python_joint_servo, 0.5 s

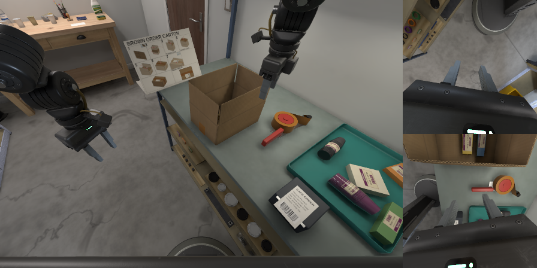R joints 133 19 -126 93 -70 34 -73, 566 -216 1140, 8 -6 -100, 76 -64 10, 57. L joints 123 50 -115 131 -72 20 56, 400 295 1032, -5 -9 -99, -91 42 1, 44. Torso joints 736. Base. Head 0 49. Camera 129 0 1428, 65 0 -76, 0 -100 0
right.servo_j([2.314, 0.326, -2.199, 1.617, -1.221, 0.585, -1.267])
right.gripper.move(0.057)
left.servo_j([2.150, 0.867, -2.007, 2.295, -1.256, 0.351, 0.976])
left.gripper.move(0.044)
torso.move(0.736)
base.move(0.000, 0.000, 0.000)
head.move(-0.001, 0.861)

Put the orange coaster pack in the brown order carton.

right.servo_j([2.317, 0.325, -2.192, 1.627, -1.222, 0.582, -1.254])
left.servo_j([2.154, 0.876, -2.006, 2.307, -1.258, 0.350, 0.980])
base.move(0.050, -0.004, -0.167)
